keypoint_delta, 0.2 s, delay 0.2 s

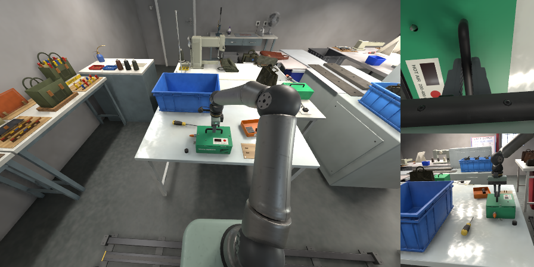R 87 590 599, 0 100 0, 5 0 100, 11. Base. Camera 703, 0 72 69, 100 0 0

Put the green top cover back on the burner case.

R500507499500499511499499489
